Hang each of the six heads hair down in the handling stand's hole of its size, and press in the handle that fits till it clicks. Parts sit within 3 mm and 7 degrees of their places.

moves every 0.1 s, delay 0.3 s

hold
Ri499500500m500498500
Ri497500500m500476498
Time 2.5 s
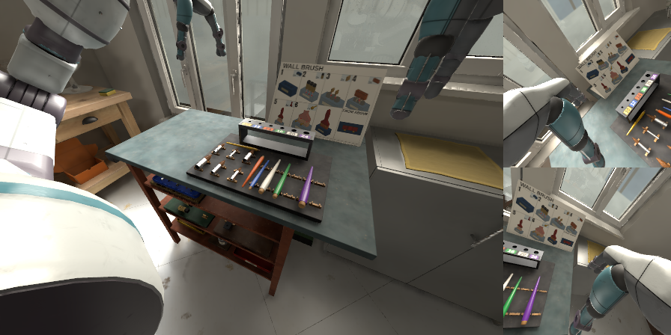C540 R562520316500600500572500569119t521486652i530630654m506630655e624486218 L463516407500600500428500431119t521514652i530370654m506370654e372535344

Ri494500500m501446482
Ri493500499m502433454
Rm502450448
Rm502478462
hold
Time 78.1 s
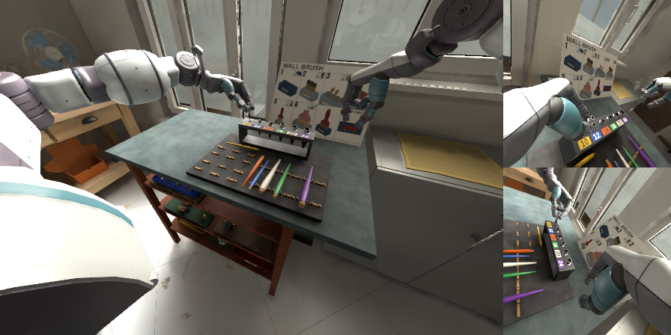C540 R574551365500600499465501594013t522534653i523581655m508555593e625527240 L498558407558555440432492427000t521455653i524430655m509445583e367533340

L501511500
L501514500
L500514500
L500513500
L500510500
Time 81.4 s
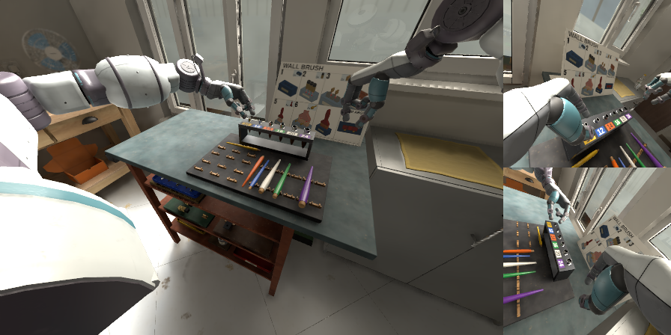C540 R574551365500600499465501594013t522534653i523581655m508555593e625527241 L497562407558555440432493427010t521463653i523421655m509446593e366532339

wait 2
Lt500505501i499493501
Lt500520503i498477502
Lt500537501i498460500
Lt501540498i499463497
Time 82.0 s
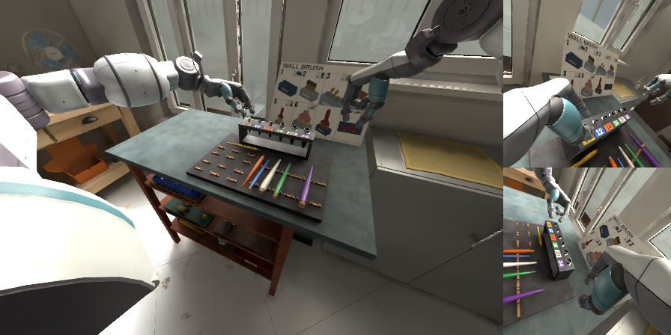C540 R574551365500600499465501594013t522534653i523581655m508555593e625527240 L497562407558555440432492427011t521464654i523419656m509446593e366532339

Lt501533496i501472495
Li501487496
Li500494498
hold
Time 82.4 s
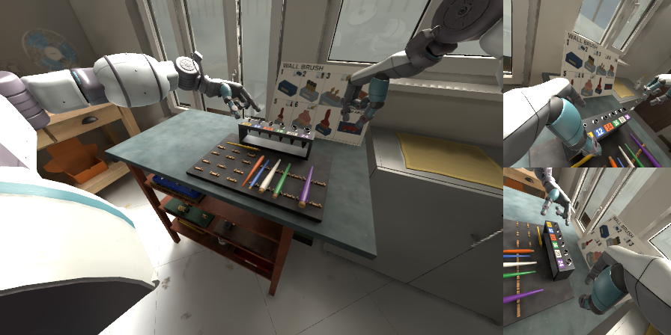C540 R574551365500600499465501594013t522534653i523581655m508555593e625527240 L497562407558555440432492427074t521506654i521377654m509446593e366532339

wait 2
R501500500 L499499500
R507502497498499504500 L497492496
R515504495496498508500 L494484489500500501500
R521507493493497514500 L487480474502500505500e482486480
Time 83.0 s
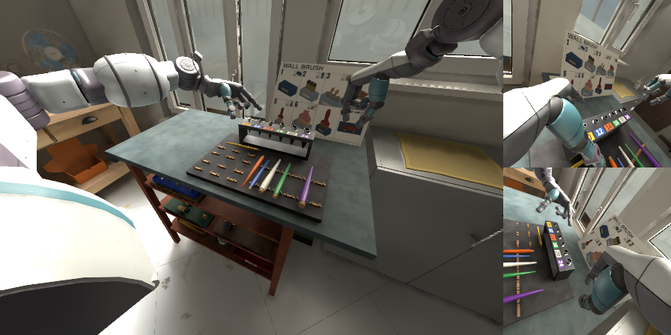C540 R574551365500600499465501594013t522534653i523581655m508555593e625527240 L496562407558555440432492427086t522514652i521371652m509446593e366532339

R524509492490495519500 L480482461505499509500
R525511492489494522500 L476486452509498516500
R525512492488494523500 L474492448512497522500
R525514493488495523500 L474496447513497525500
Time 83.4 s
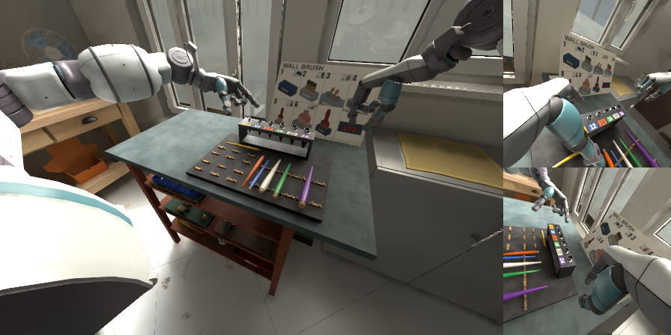C540 R581554362481598489461503592013t522534653i523581655m508555593e626534240 L491555397555561442433490426086t522514652i521371652m509446593e359526331

R525515493488494523500e488518516 L474502449513498525500e485458459
R524516493488494523500 L475512455512498525500e491460464
R522517493487494522500 L477522467512497525500e498465475
R520517494488494520500 L490529496512498525500e510491513
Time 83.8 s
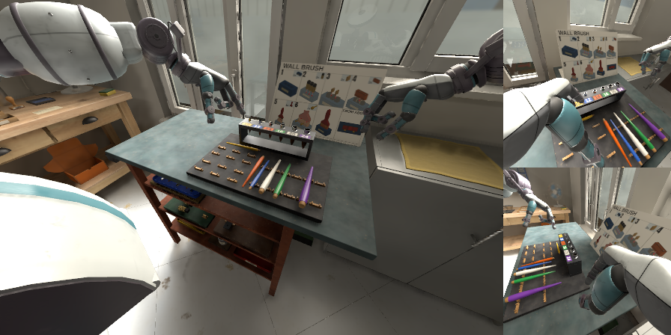C540 R590559359451582471452503588013t522534653i523581655m508555593e622545246 L479555375532585459442483421086t522514652i521371652m509446593e350508313

R518516496489495518500 L505533524512498523500e523514547
R516516498492496514500 L513535540508498518500e529526558
R512514497494497509500 L514533541505499512500e527531551
R507506496497498504500 L511526528503500506500
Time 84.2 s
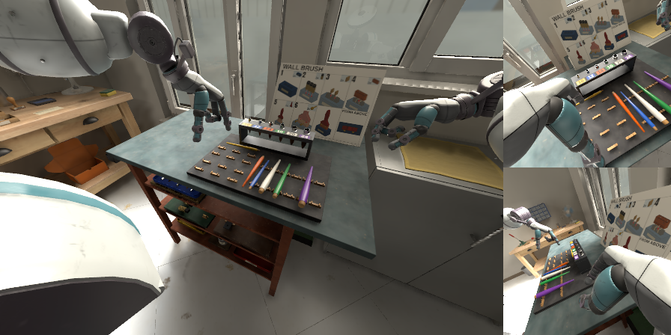C540 R599564355432558455445501583013t522534653i523581655m508555593e614550256 L473566373501597477452480415086t522514652i521371652m509446593e354502316

L506520515502500502500
L502512506
hold
hold
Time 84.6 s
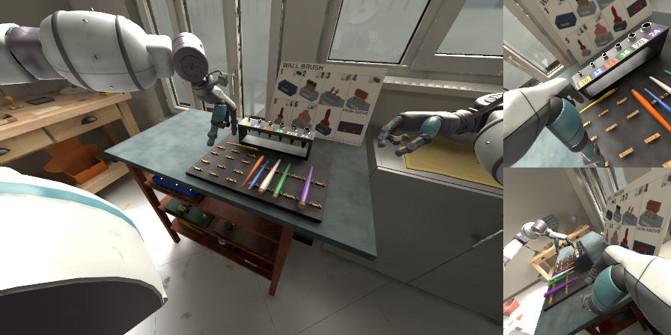C540 R602567353429549450443499582013t522534653i523581655m508555593e608550261 L476578385490598481455479413085t522514652i521371652m509446593e362512330

hold
hold
L500500500i501499500
hold
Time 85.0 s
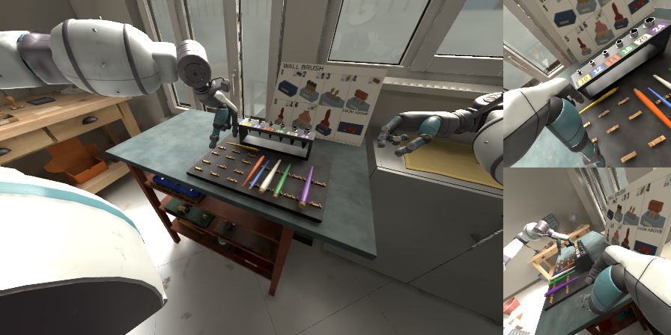C540 R602567353429550450442500582013t522534653i523581655m508555593e608550261 L477579385490598482455479413085t522514652i521371653m509446593e362512331

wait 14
L504507499500498500500
L508514498499497500500
R500501500 L507516499499498500500
L504514500
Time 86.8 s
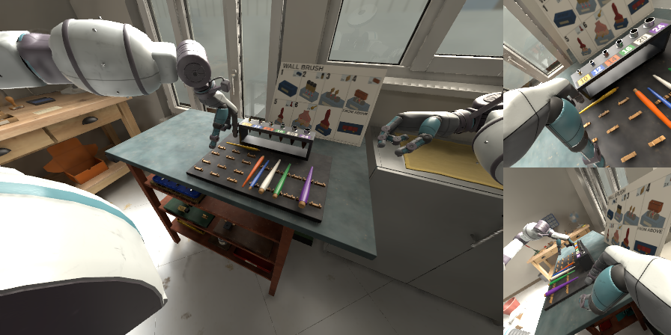C540 R602567353429550450442500582013t522534653i523581655m508555593e609550261 L477580385491598481456479413086t522514652i521371653m509446593e362513331

L501509498
L499505495i501497499
L497502493
L496501492
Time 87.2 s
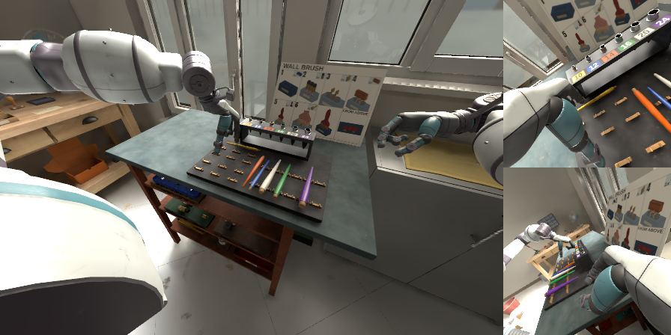C540 R602567353429550450442500582013t522534653i523581655m508555593e609550261 L479585384491598481458479412085t522514652i522372653m509446593e363515333

L496500491
L496500491i500501501
L496499491
L496500491
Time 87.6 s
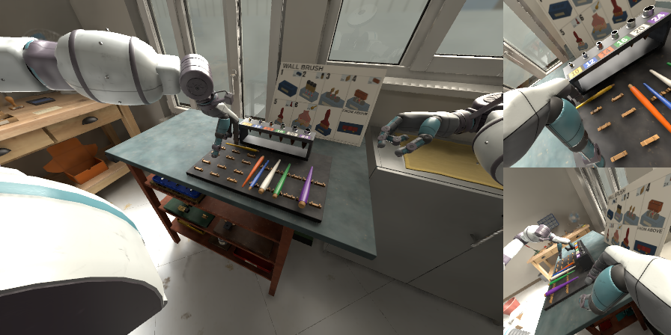C540 R602567353429550450442500582013t522534653i523581655m508555593e609550261 L477586381491598481458479412086t522514652i522369652m509446593e362512331

L496500492
L496500493
L497500494
L498500495
